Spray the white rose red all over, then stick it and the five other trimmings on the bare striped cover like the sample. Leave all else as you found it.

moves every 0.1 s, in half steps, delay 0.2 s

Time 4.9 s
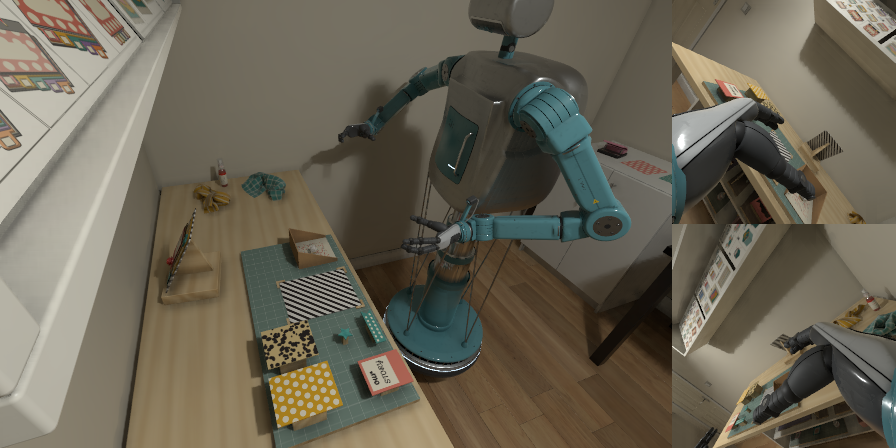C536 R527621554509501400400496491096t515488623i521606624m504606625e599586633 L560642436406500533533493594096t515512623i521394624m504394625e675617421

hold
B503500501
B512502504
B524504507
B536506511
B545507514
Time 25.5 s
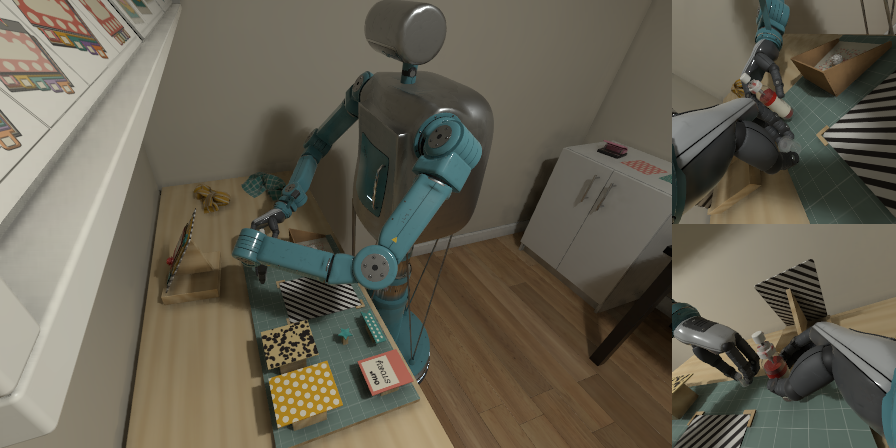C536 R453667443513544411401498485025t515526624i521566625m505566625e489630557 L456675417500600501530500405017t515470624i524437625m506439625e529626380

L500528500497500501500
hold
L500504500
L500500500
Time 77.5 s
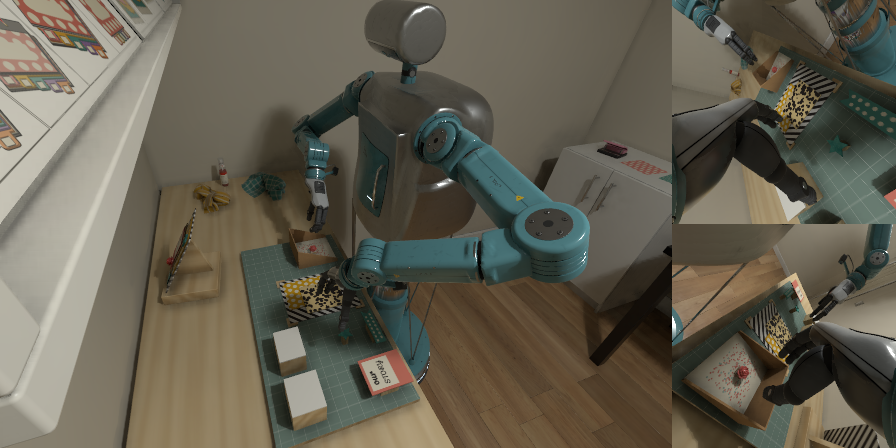C536 R489657463471595489534499406050t515514624i521579625m504579625e478618560 L509655374474594480533489406096t515516621i522390622m504390623e588570345

L580530439508500503500
L582536446508500503500
L582538452508500503500
L569534460e523512508
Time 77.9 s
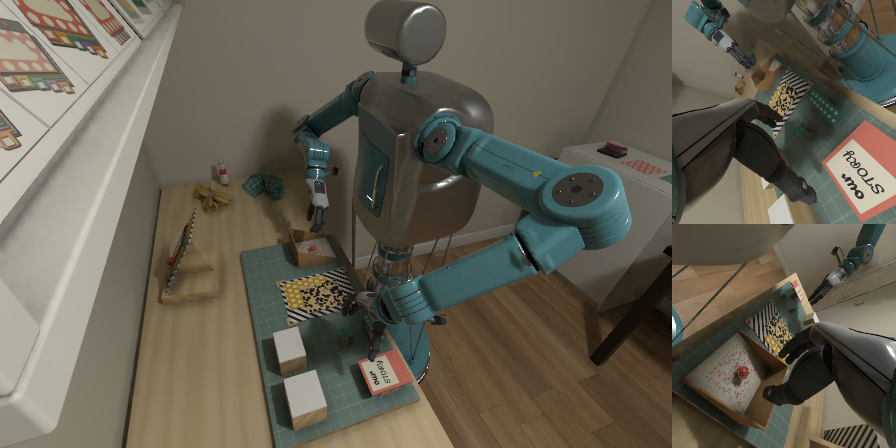C536 R489657463471595489534499406050t515514624i521579625m504579625e478618560 L526660360473595486534496406096t515516621i522390622m504390623e594562348

L550528471502502501500e519514506
L528516486502502501500
hold
hold
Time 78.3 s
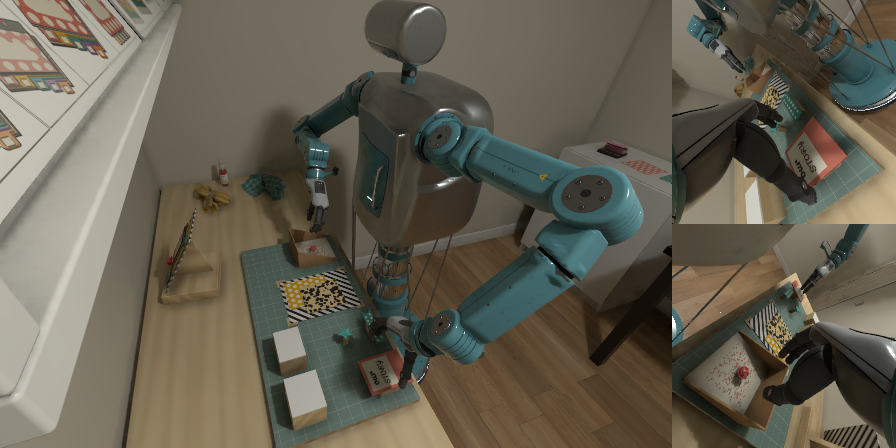C536 R489657463471595489534500406050t515514624i521579625m504579625e478618560 L539667352471595490534500406096t515516621i522390622m504390623e598565349

hold
hold
Li499500500m501501500
Lt500499500i498501501m500515500
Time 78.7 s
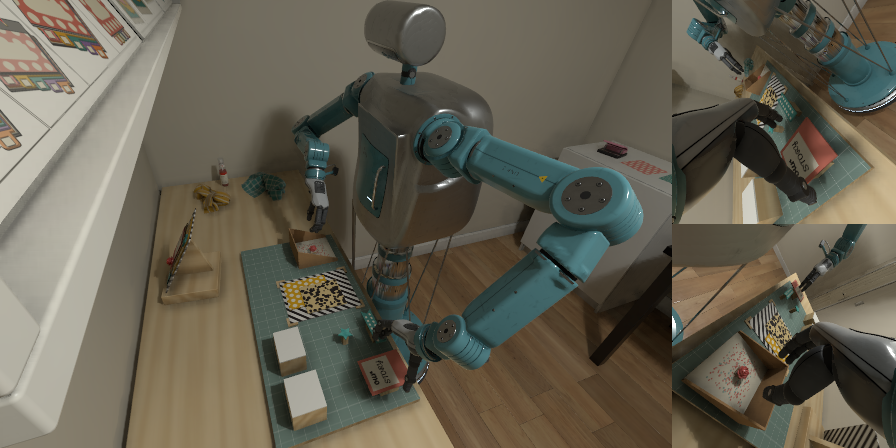C536 R489657463471595489534500406050t515514624i521579625m504579625e478618560 L539667352471595490533500406096t515516621i522390622m504390623e598564349

Lt500498501i496503501m500547489
Lt500497502i495504502m501559466
Lt500496502m502543457
Lt500497501i498502501m502519469
Lm501505487
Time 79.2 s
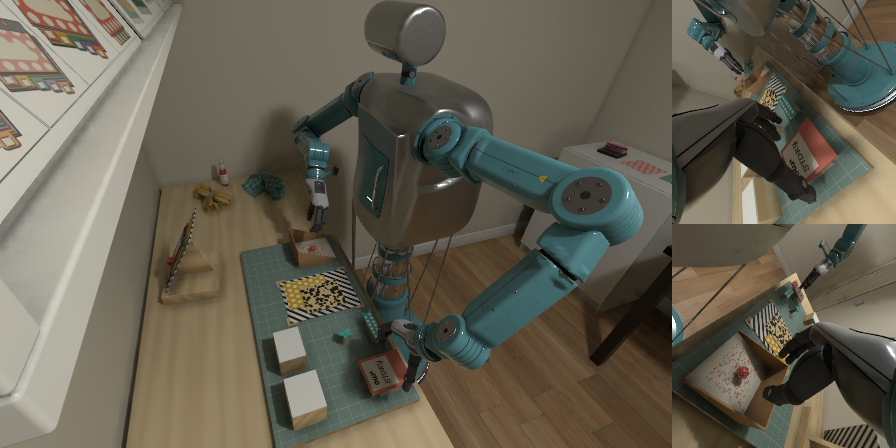C536 R489657463471595489534500406050t515514624i521579625m504579625e478618560 L539667352471595490533500406085t515515622i518392623m504437610e598564349

Lm501502493
Lm500501494
L498508499t500496501i500501500
L494520498t500492503i500505502m500500497
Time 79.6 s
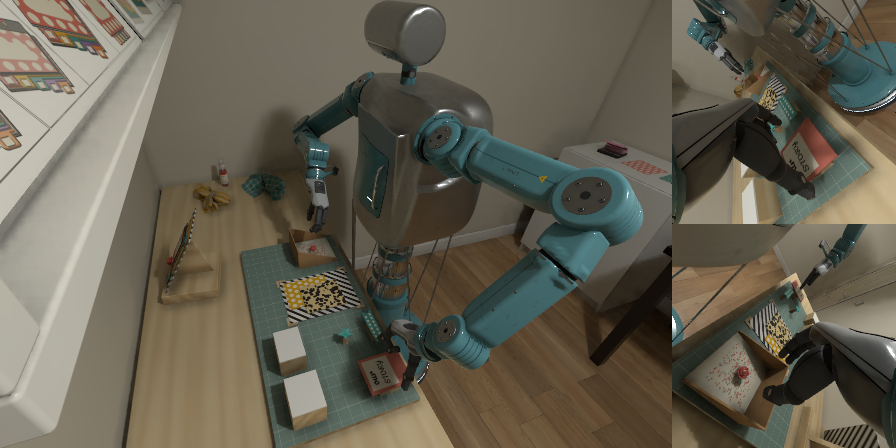C536 R489657463471595489534500406050t515514624i521579625m504579625e478618560 L539667352471595490533500406072t515512623i516394624m506456578e598564349

L491530495t500498501i500501501m500501500
L491532495i500502501m500500501
L491528497m500500501
L492522497
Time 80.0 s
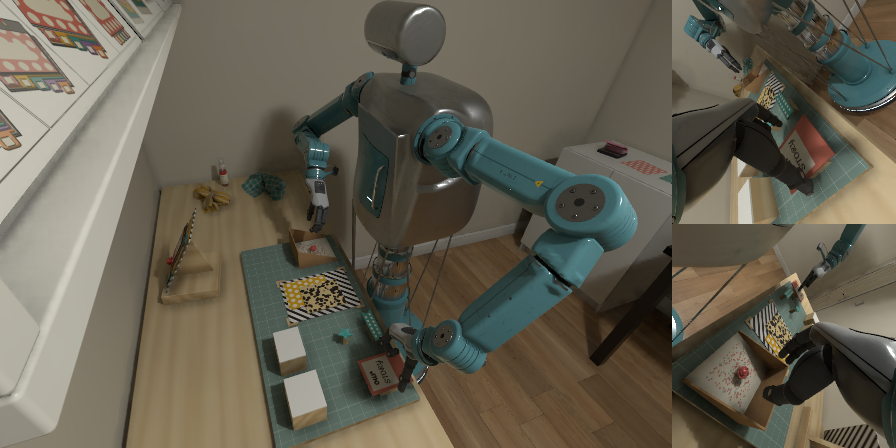C536 R489657463471595489534500406050t515514624i521579625m504579625e478618560 L538672352471595490533500406066t515507624i516397625m506457574e595569347

L496514499
hold
L500502500
hold
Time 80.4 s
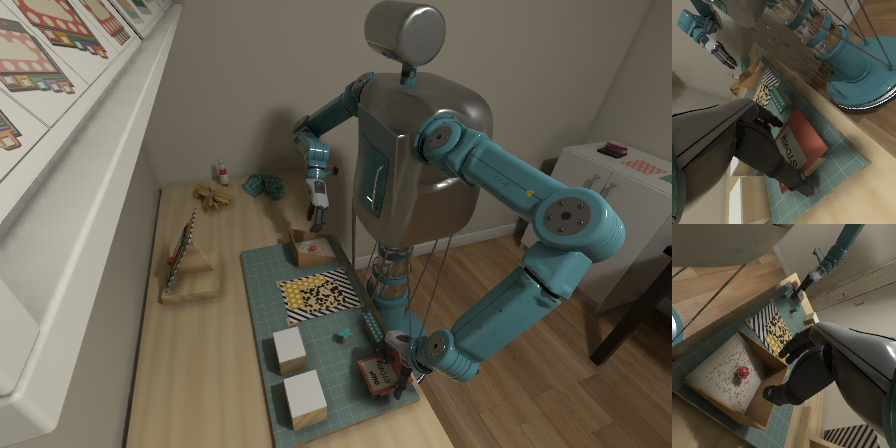C536 R489657463471595489534500406050t515514624i521579625m504579625e478618560 L536676352471595490533500406066t515509624i516398625m506456575e593571347

hold
Lt500495500i499505500
hold
Lt500495500i500505500
Lt500495500i500505500
Lt500495500i500505500
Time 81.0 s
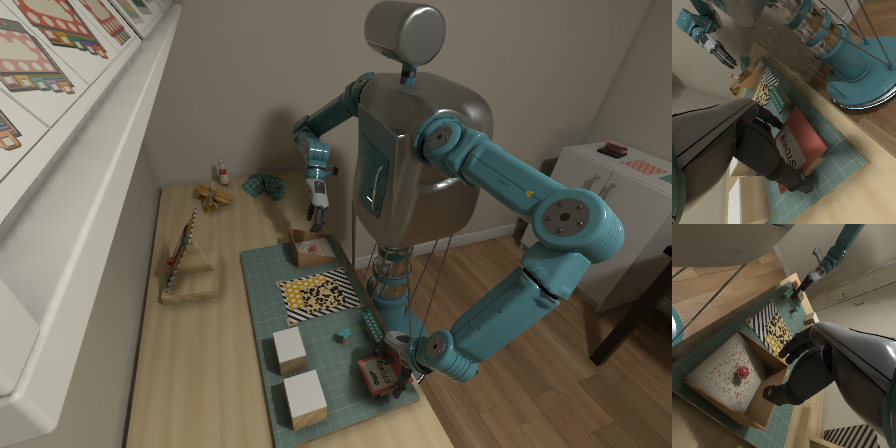C536 R489657463471595489534500406050t515514624i521579625m504579625e478618560 L536676352471595490533500406059t515504624i515403625m506456575e593571347

Lt500495500i500502500
Lt500499500i500502500
Lt500495501i500506501m500500498
Lt500494501i500507501m500500497
Lt500493501i500508501m500500497
Lm500500497
Lm500500497
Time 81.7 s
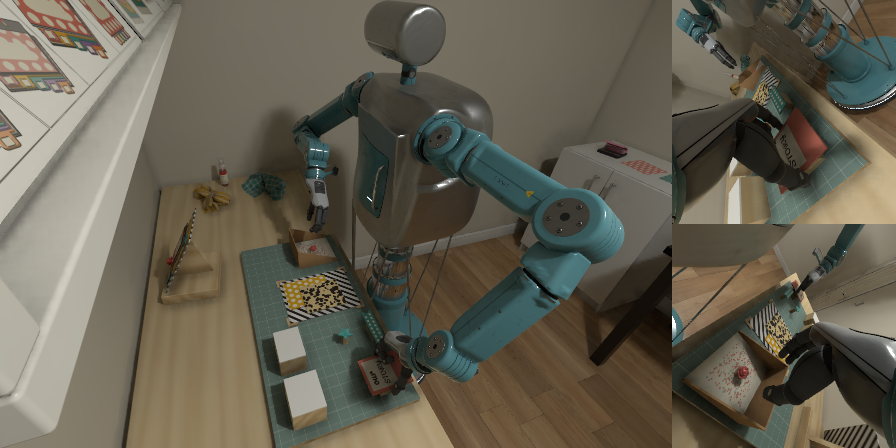C536 R489657463471595489534500406050t515514624i521579625m504579625e478618560 L536676352471595490533500406053t515500625i515407625m506456572e593571347

Lm500500497
Lm500500497
hold
L499486502m500500497
L496462505501500498500
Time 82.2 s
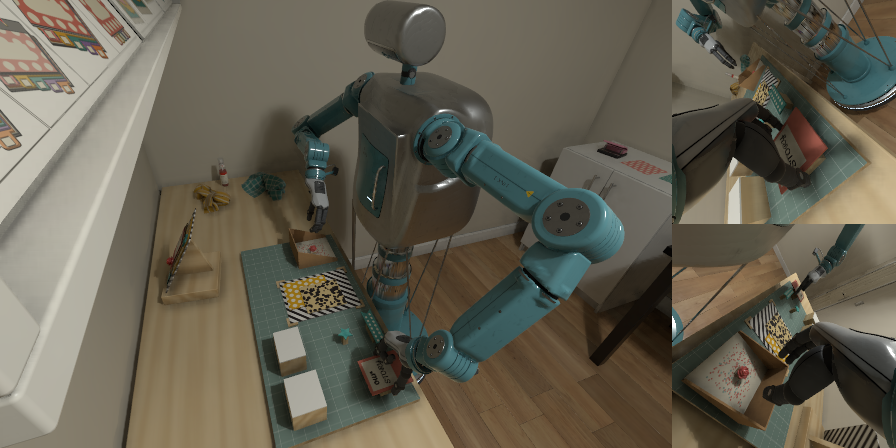C536 R489657463471595489534500406050t515514624i521579625m504579625e478618560 L536676352471595490533500406053t515500625i515407625m506456568e593571347

L483454526e520478509
L464466557501500498500
L450480578501500496500
L446488585
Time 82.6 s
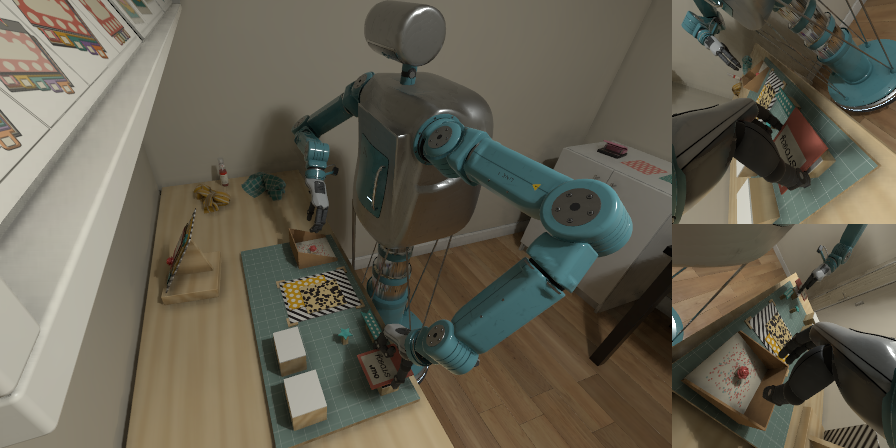C536 R489657463471595489534500406050t515514624i521579625m504579625e478618560 L534669355472596490533500406053t515500625i515407625m506456565e596568348

L444494589503500497500
L446498589503500497500
L447504588503500497500
L445510587501500496500
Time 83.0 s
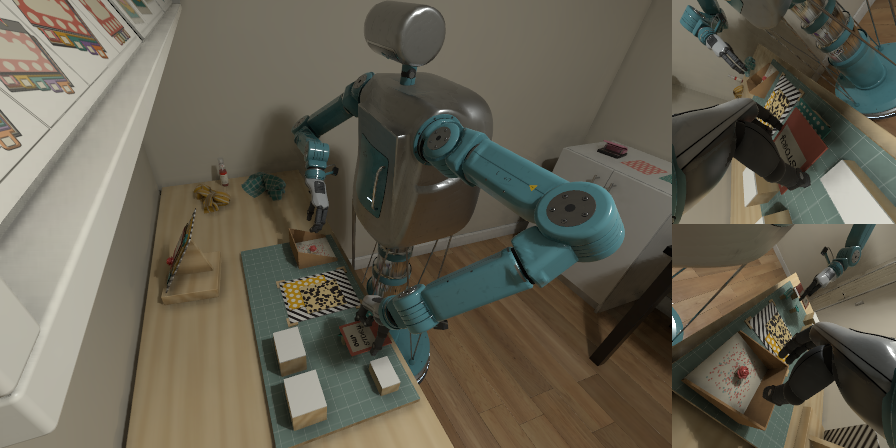C536 R489657463471595489534500406050t515514624i521579625m504579625e478618560 L523667374475596491533500406053t515500625i515407625m506456565e590572346

L445514587501500496500
L445516587501498496500e437566498
L448518586501498496500
L449520582501500496500
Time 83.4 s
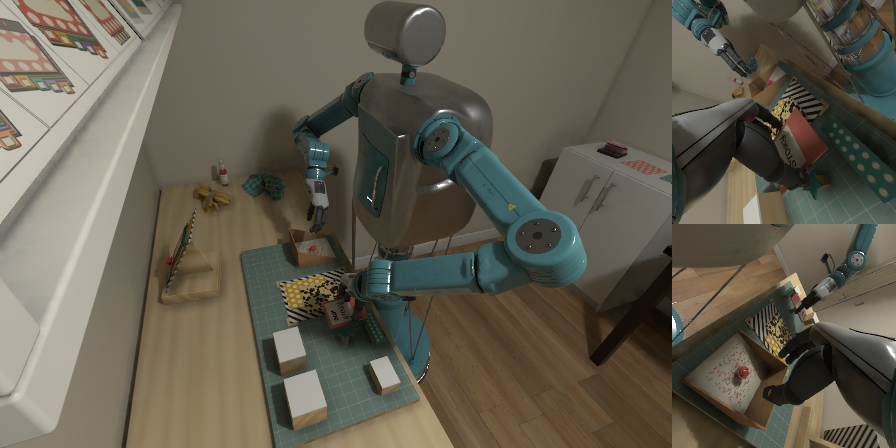C536 R489657463471595489534500406050t515514624i521579625m504579625e478618560 L513669390477597492533500406053t515500625i515407625m506456565e582582344

L455522571
L461518559501500498500
L476510540
L490504518
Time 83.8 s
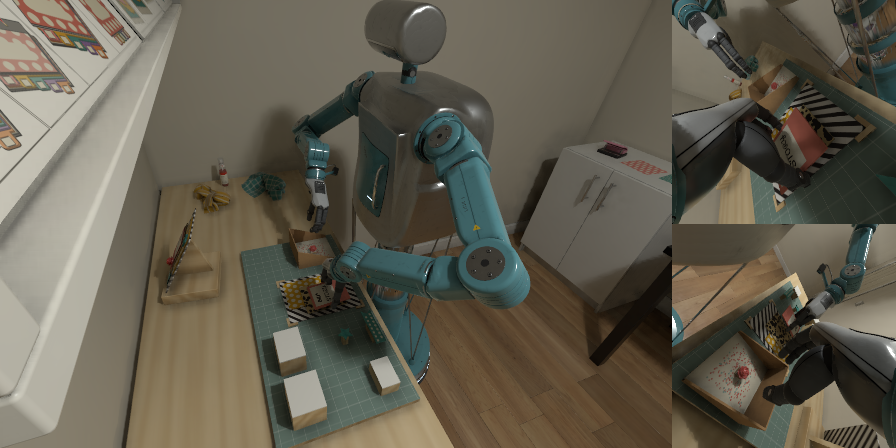C536 R489657463471595489534500406050t515514624i521579625m504579625e478618560 L501673409480598493533500406053t515500625i515407625m506456565e565599347

hold
hold
hold
hold
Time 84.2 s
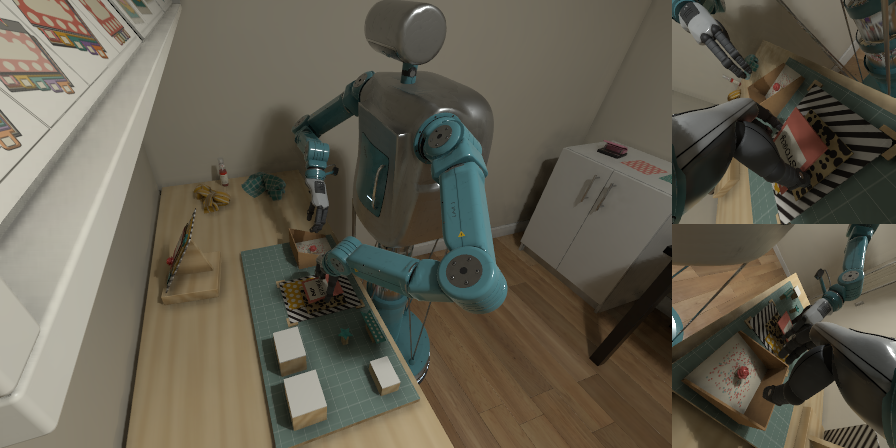C536 R489657463471595489534500406050t515514624i521579625m504579625e478618560 L499674412480598493533500406053t515500625i515407625m506456565e564601348

L500510500
L501522498
L500526500
L500524500
L500518500
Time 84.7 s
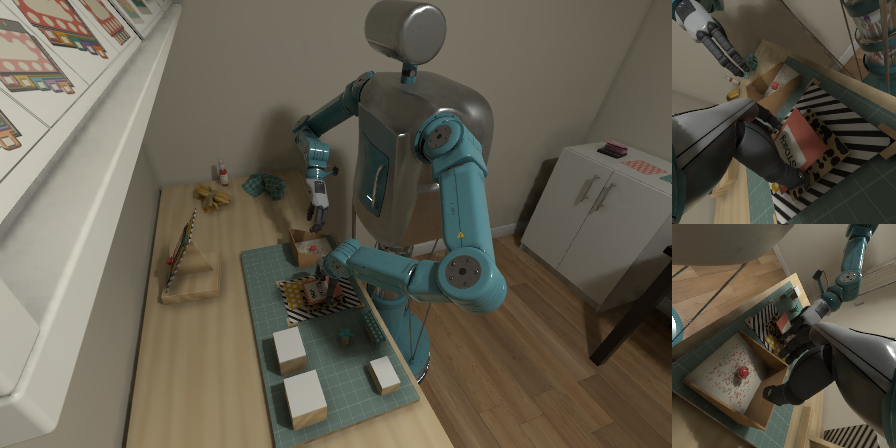C536 R489657463471595489534500406050t515514624i521579625m504579625e478618560 L499677412480598493533500406053t515500625i515407625m506456565e563602349

L500512500
L500506500
hold
hold
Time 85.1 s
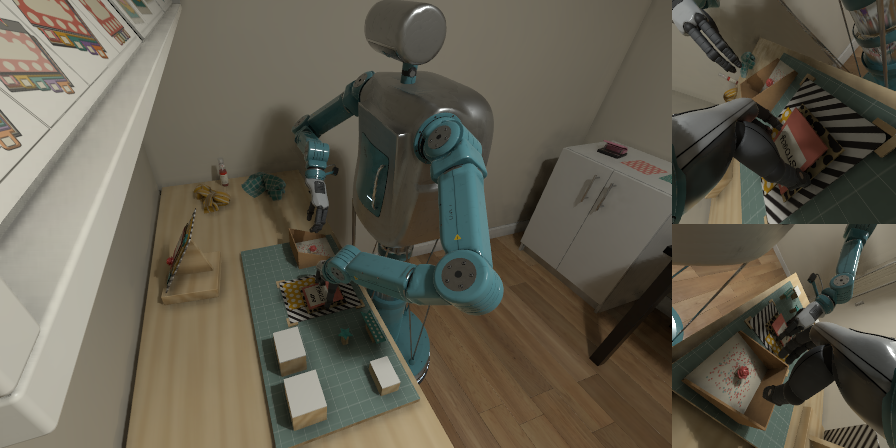C536 R489657463471595489534500406050t515514624i521579625m504579625e478618560 L499681412480598493533500406053t515500625i515407625m506456565e563604349

Lt500497500i501504500
Lt501500500i501500500
Lt500501500i500499500
Lt500501500i499498500
Lt500502500i500498500
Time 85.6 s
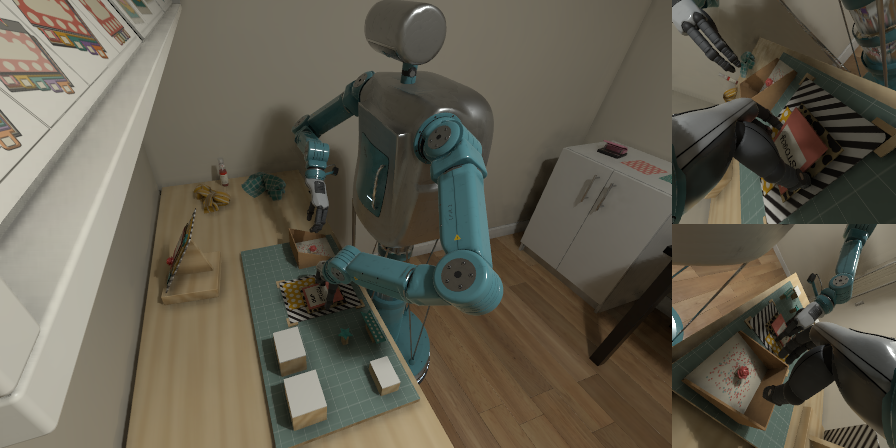C536 R489657463471595489534500406050t515514624i521579625m504579625e478618560 L499681412480598493533500406054t515501624i515406625m506456565e563604349

Lt500503500i500497500
Lt500506500i500495500m500500503
Lt500507499m500500506
Lt500504500i500496500m500500506
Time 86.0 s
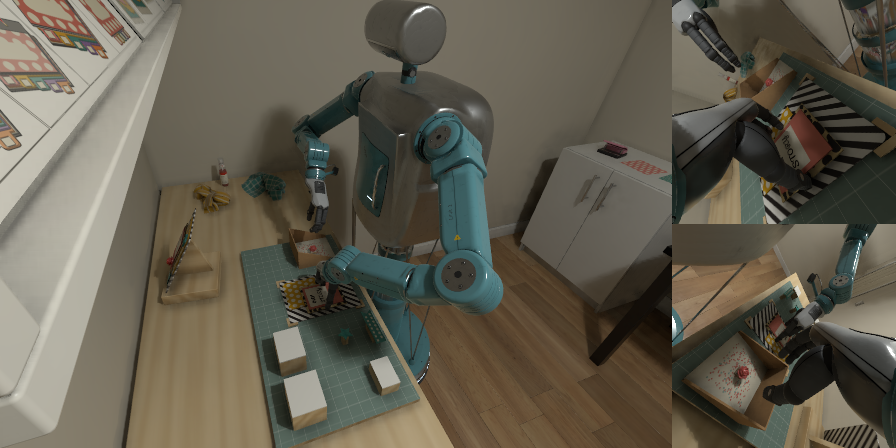C536 R489657463471595489534500406050t515514624i521579625m504579625e478618560 L499681412480598493533500406061t515505624i515402625m506456566e563604349

Lt500501500m500500505
Lm500500503
Lm500500502
L501490496498500499500
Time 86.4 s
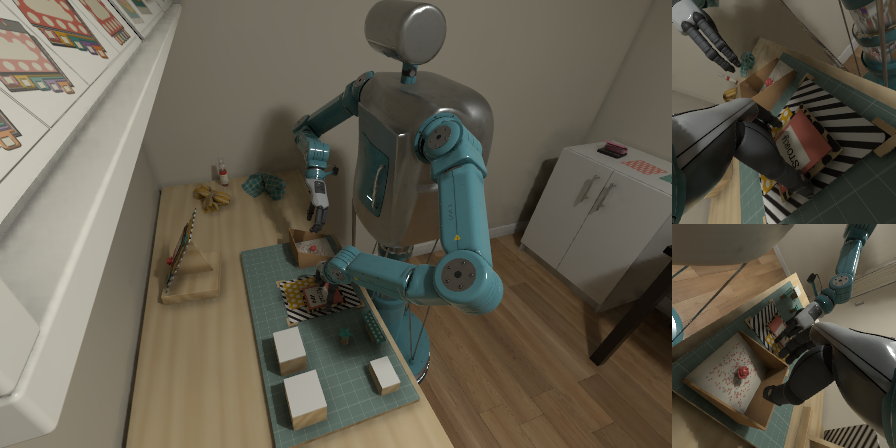C536 R489657463471595489534500406050t515514624i521579625m504579625e478618560 L499681412480598493533500406066t515509624i515399625m506457573e563604349

L506474489491500501500m500500501
L510468476482500504500
L517478463471500505500
L517496463471500505500
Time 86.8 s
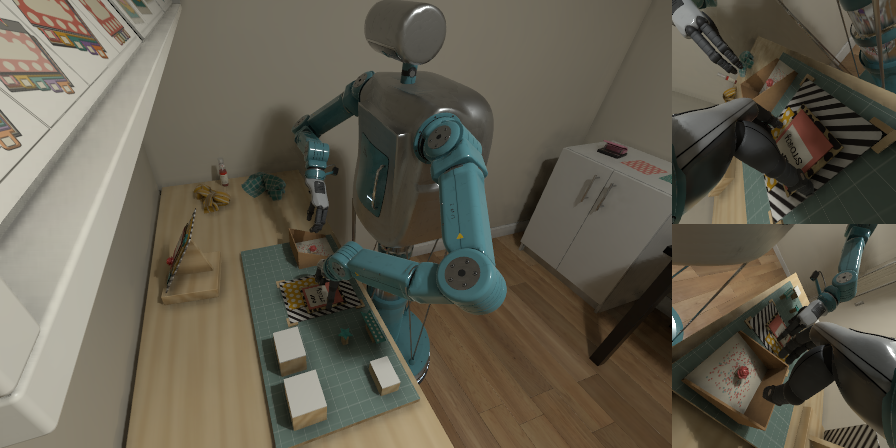C536 R489657463471595489534500406050t515514624i521579625m504579625e478618560 L500676409479597487533494406065t515509624i515399625m506457574e565601348

L512512472478502503500
L508520484487500502500
L502520494
L501516498
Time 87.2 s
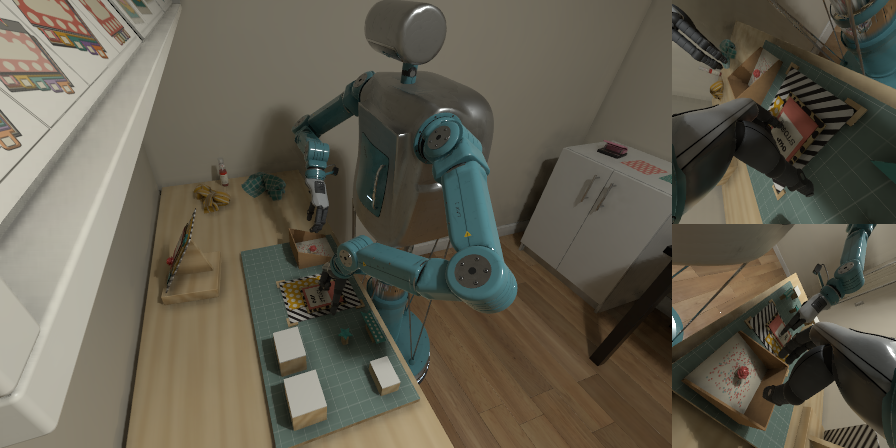C536 R489657463471595489534500406050t515514624i521579625m504579625e478618560 L502677403476593471533480408065t515509624i515400625m506457574e567601348

hold
Li502496499
hold
Li503495499
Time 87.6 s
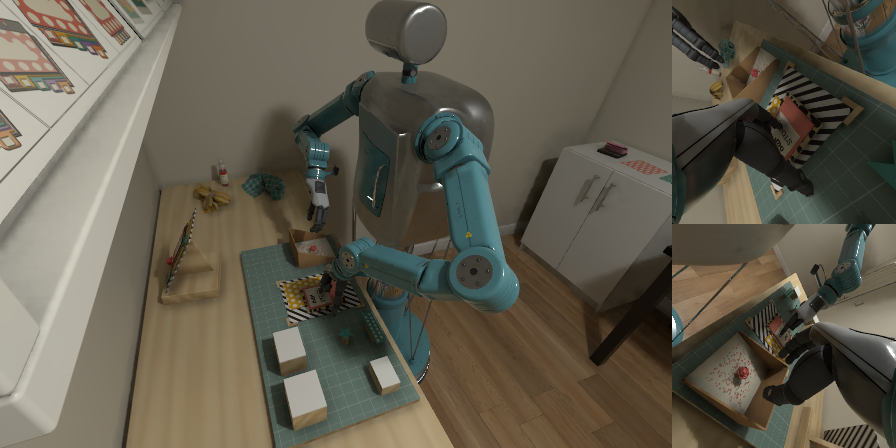C536 R489657463471595489534500406050t515514624i521579625m504579625e478618560 L503678403475593473533482407065t515509624i514401625m506457574e568600348

hold
Li503495499
Li503495499
hold
L501500498t500504499i504491497
L501476496i504490497
L509454480i503491497
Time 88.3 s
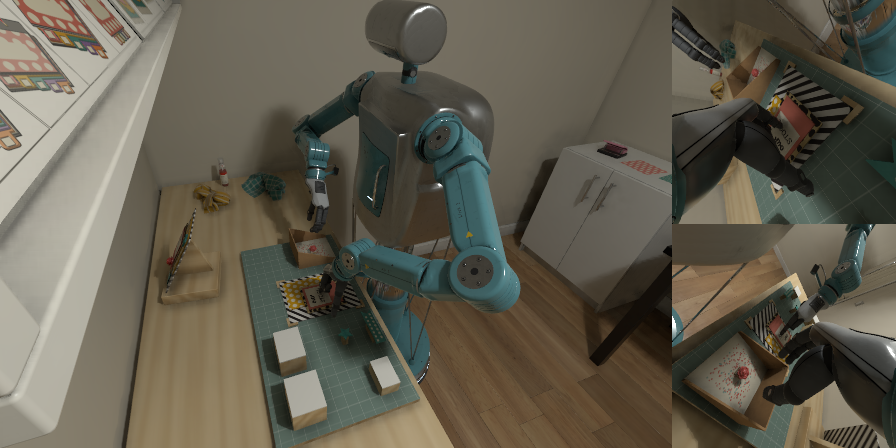C536 R489657463471595489534500406050t515514624i521579625m504579625e478618560 L503678403475593472533481408067t515509624i515397625m506457574e568600347

L524448449500500500500i499498499
L537460424i498503501
L542470413504500501500
L545476412504500499500i499503501
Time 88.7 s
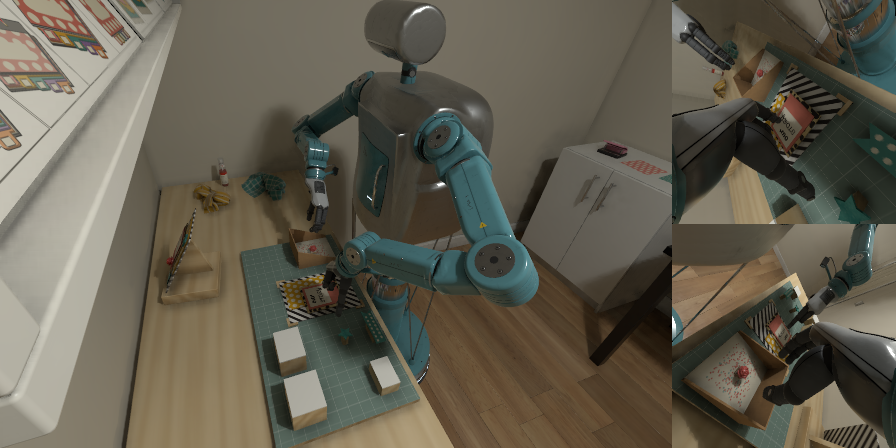C536 R489657463471595489534499406050t515514624i521579625m504579625e478618560 L507668393476593472533480408073t515512623i517392623m506457574e576588344

L549478413504500499500
L556480418506500500500
L565482421510500501500
L573488436514500503500e552446522
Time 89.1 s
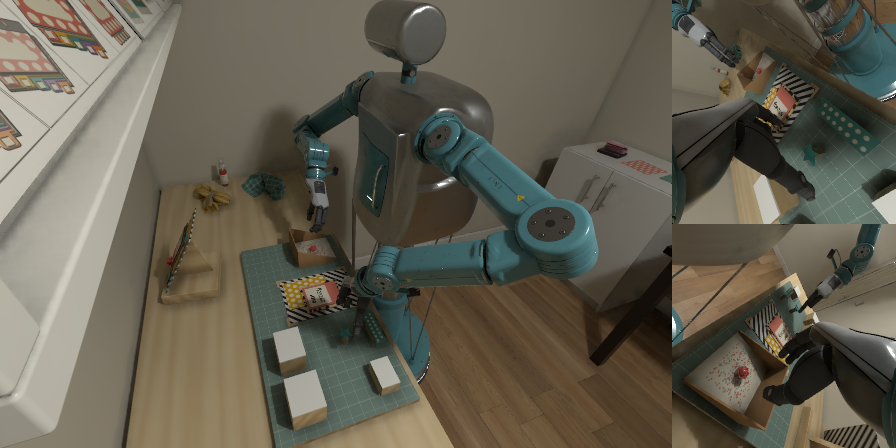C536 R489657463471595489534499406050t515514624i521579625m504579625e478618560 L518663375476594475533484407072t515512623i516395624m506457574e589572345

L581496462516500503500e555464525
L568506504516500503500e538486519
L541520552514500503500e509502505
L517526575510500501500
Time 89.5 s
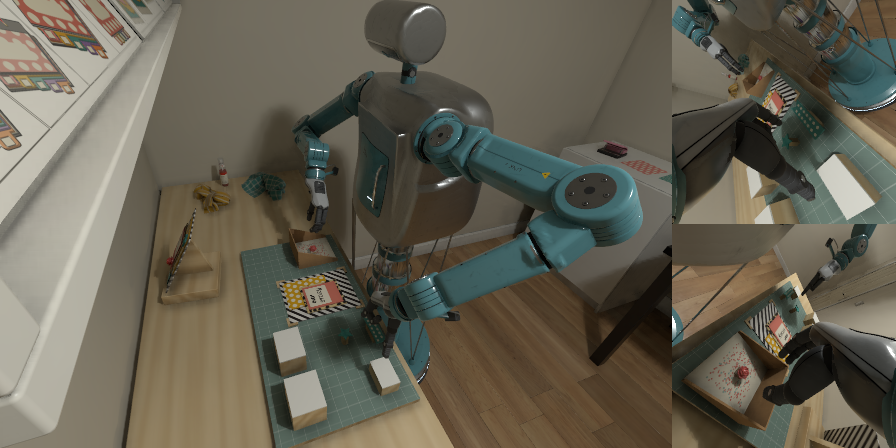C536 R489657463471595489534499406050t515514624i521579625m504579625e478618560 L533662367474595485534495406072t515512623i516395624m506457574e600563350

L502522568
L500512544504500501500
L499504521
hold
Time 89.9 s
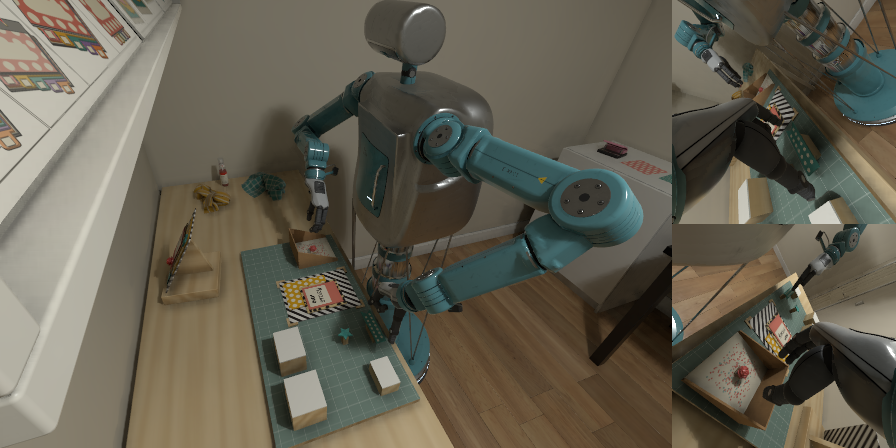C536 R489657463471595489534500406050t515514624i521579625m504579625e478618560 L535667381473596490534500406072t515512623i516395624m506457574e598565349

hold
hold
hold
L496514499498502499500
L492528497
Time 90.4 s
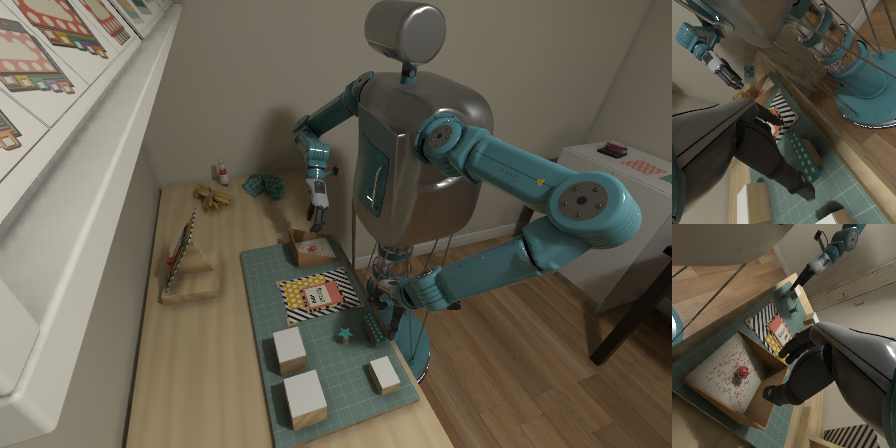C536 R489657463471595489534500406050t515514624i521579625m504579625e478618560 L535667382473596491534500406072t515512623i516395624m506457574e597566349

L491534497
L491532495
L492524497
L494518498
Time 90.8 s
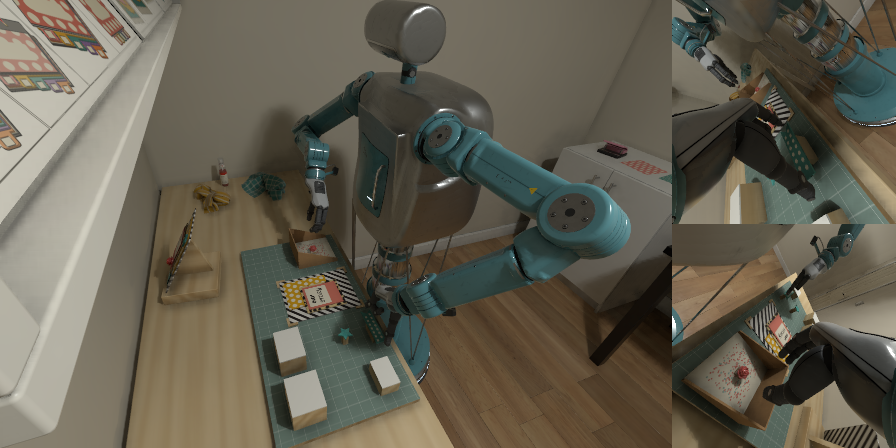C536 R489657463471595489534500406050t515514624i521579625m504579625e478618560 L534672381473596490533500406072t515512623i516395624m506457574e595569347

hold
hold
hold
Lt500495501i499510501
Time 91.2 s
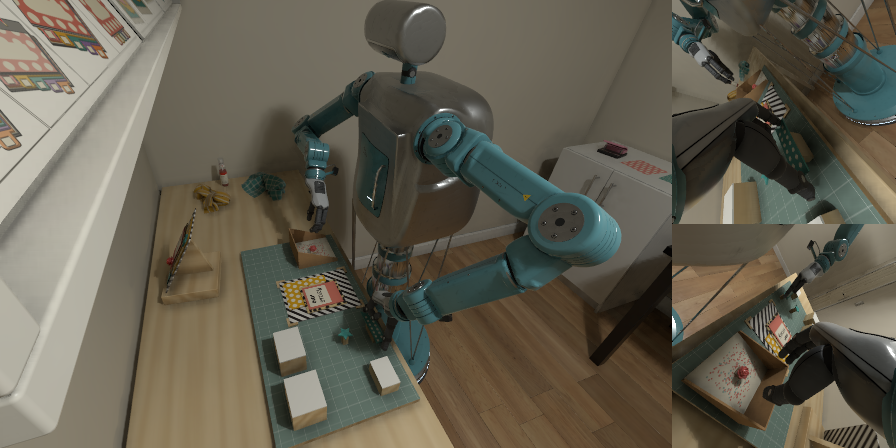C536 R489657463471595489534500406050t515514624i521579625m504579625e478618560 L533676381473596490533500406072t515512623i516395624m506457574e592573346

hold
Lt500496501i500506501
Lt500493501i500499501
Lt500496501i500504501
Lt500493501i500510501m500500498
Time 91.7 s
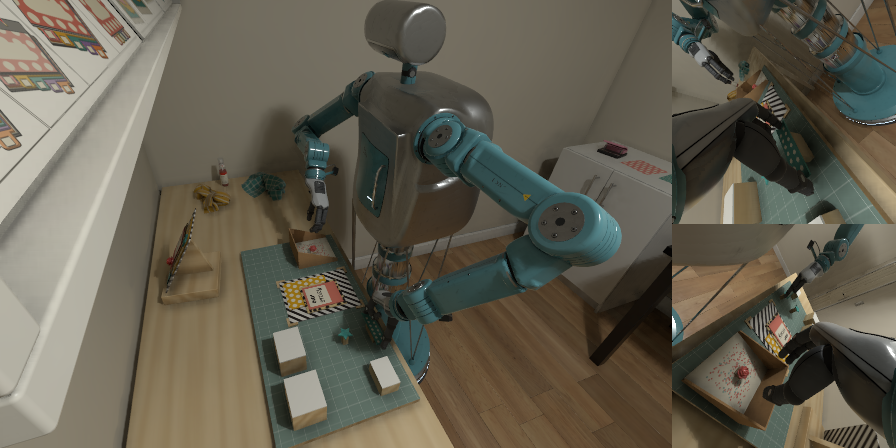C536 R489657463471595489534500406050t515514624i521579625m504579625e478618560 L533676381473596490533500406062t515507624i515402625m506457574e592573346

L500502500t500495501i500512501m500500497
Li500508501m500500497
Lm500500497
Lt501493502m500500497
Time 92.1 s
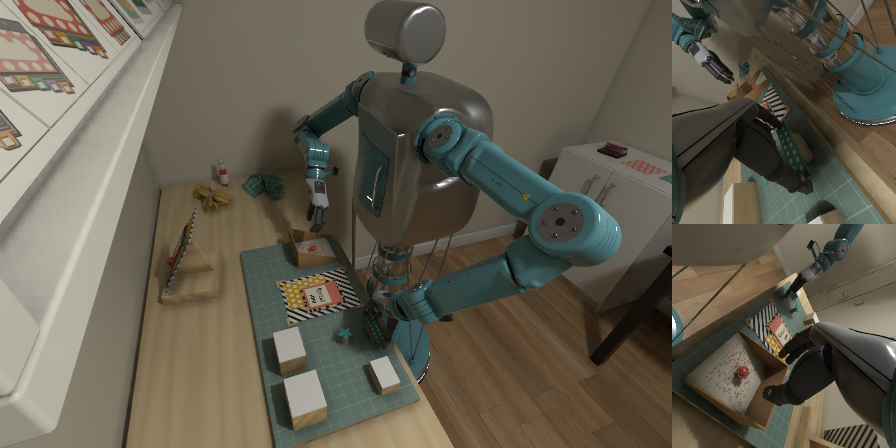C536 R489657463471595489534500406050t515514624i521579625m504579625e478618560 L533676381473596490533500406061t515507624i515405626m506457571e592573346

Li501507501m500500497
hold
Lt500493501m500500497
L499486504
L496460511
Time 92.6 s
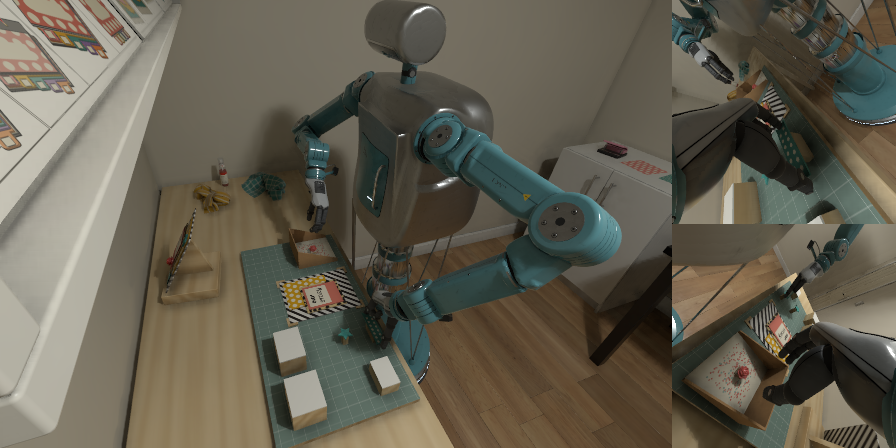C536 R489657463471595489534500406050t515514624i521579625m504579625e478618560 L533676381473596490533500406061t515507625i515405626m506456568e592573346

L488452530501500496500
L477466556502500494500
L469484572504500495500
L467496579504500495500
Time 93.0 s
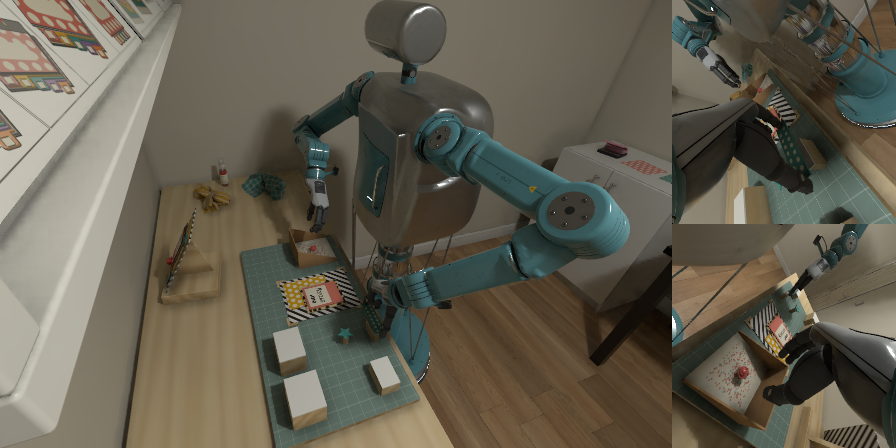C536 R489657463471595489534500406050t515514624i521579625m504579625e478618560 L531668387475596490533499406061t515506624i515405626m506456566e592569347

L466506581502500494500
L463516585502498494500
L459526590502498494500
L461532588502498494500
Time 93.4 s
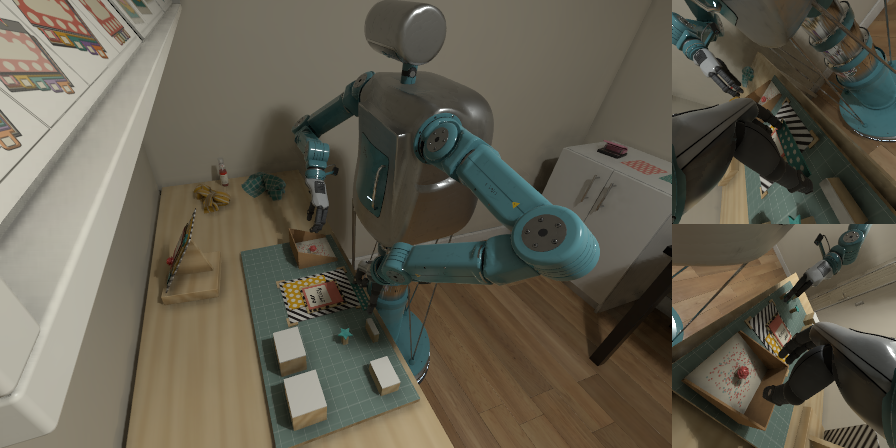C536 R489657463471595489534500406050t515514624i521579625m504579625e478618560 L523669404479597492533500406061t515506624i515405626m506456566e584582345

L469530574502498494500
L480522552
L491512527
hold
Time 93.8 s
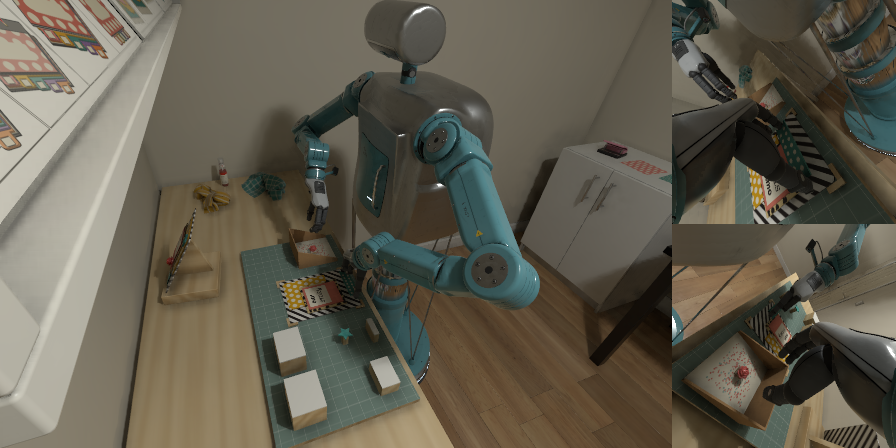C536 R489657463471595489534500406050t515514624i521579625m504579625e478618560 L517674419483598493534500406061t515506624i515405626m506456566e574597347

hold
hold
hold
L497508501501500496500
L495516502503498492500
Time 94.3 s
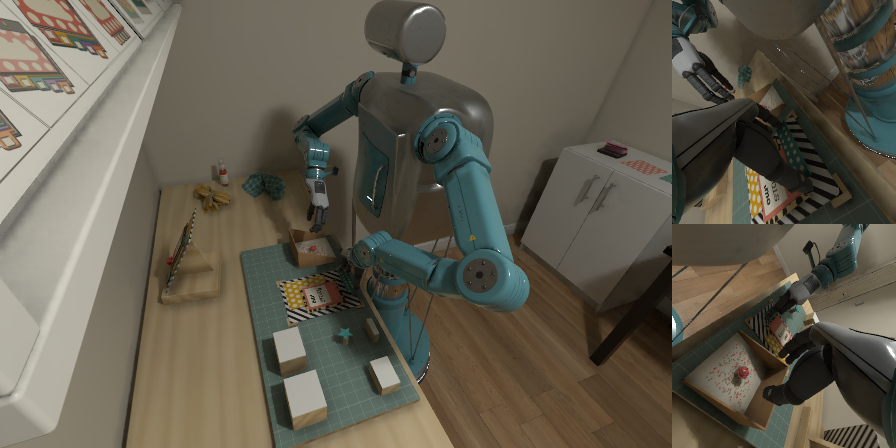C536 R489657463471595489534500406050t515514624i521579625m504579625e478618560 L517675421483598493534500406061t515506624i515405626m506456566e572601348

L495524502503498492500
L497526503503500492500
L499522502
L500514500
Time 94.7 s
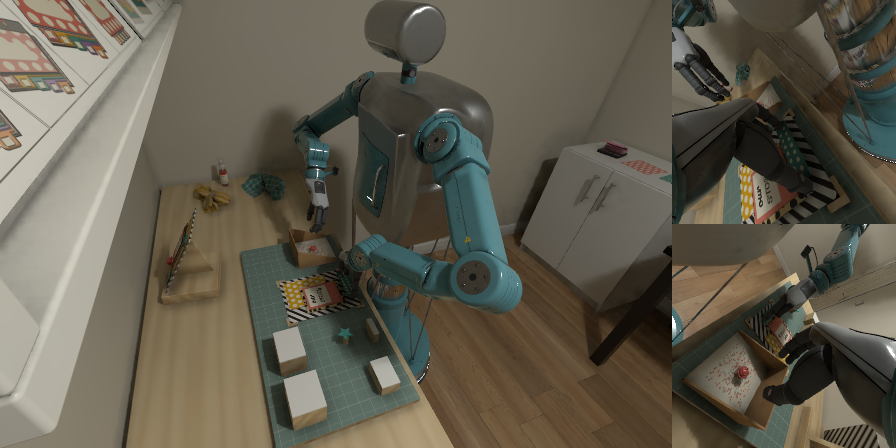C536 R489657463471595489534500406050t515514624i521579625m504579625e478618560 L516680422488599495535500406061t515506624i515405626m506456566e569604349

L500508500
hold
L500500500
hold
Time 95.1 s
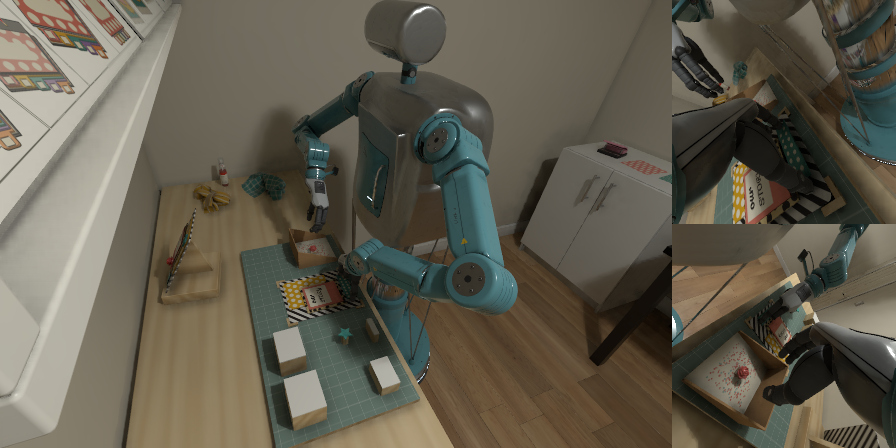C536 R489657463471595489534500406050t515514624i521579625m504579625e478618560 L516682422488599495535500406061t515506624i515405626m506456566e569605349

Lt501495501i500505500m500499500
Lt500498500i500502500m500499500
Lt500501500i500499500m500501500
Lt500501500i500499500m500501500
Lt500502500i500498500
Lt500502500i500498501
Lt500504499i500493499m500500501
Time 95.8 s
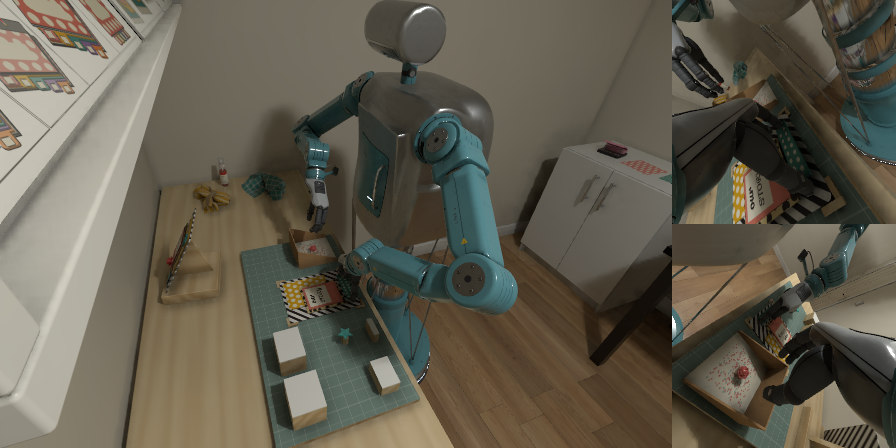C536 R489657463471595489534500406050t515514624i521579625m504579625e478618560 L516682422488599495535500406064t515509624i515403625m506457566e569605350

Li500493498m500500505
Lm500500506
Lm500500506
L501498498
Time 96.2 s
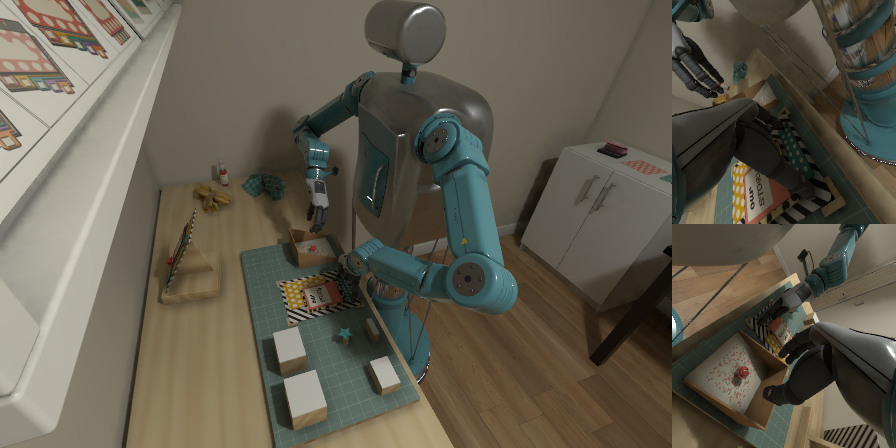C536 R489657463471595489534500406050t515514624i521579625m504579625e478618560 L516682422488599495535500406069t515512623i515399625m506457569e569605350

L501482496497500501500
L505470491492500504500m500499501
L511474480483502507500
L517486470474504508500m500500501
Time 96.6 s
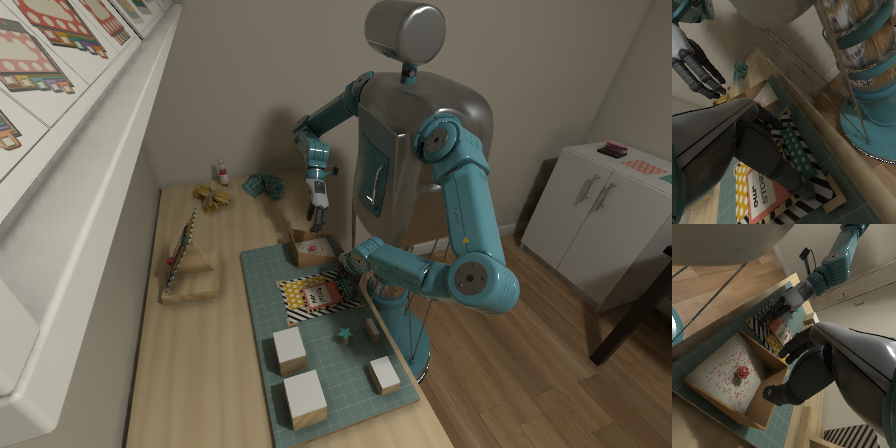C536 R489657463471595489534500406050t515514624i521579625m504579625e478618560 L516679421488599494535499406070t515513623i515398625m506457573e569604349

L516494465471504509500
L515498469474504508500
L512508479483502507500
L506520489492500504500
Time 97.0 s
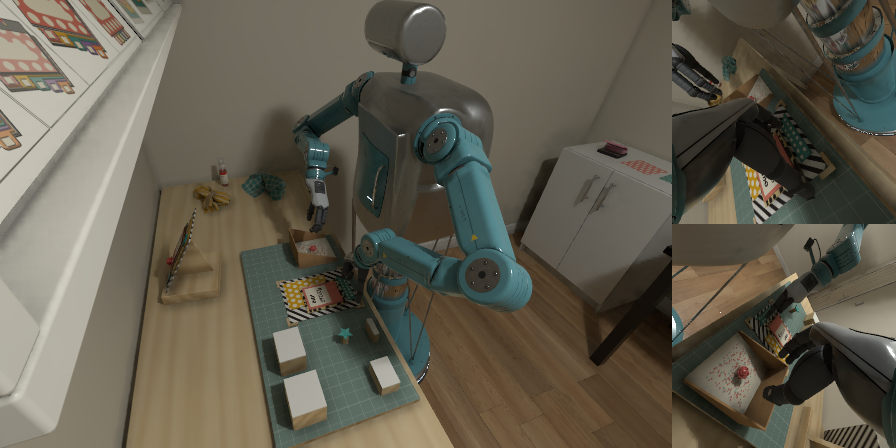C536 R489657463471595489534500406050t515514624i521579625m504579625e478618560 L519676413481595475533482407070t515513623i515398625m506457574e574601348

L501522496
L498516499
L498512499i500494498
L499512497i501493498
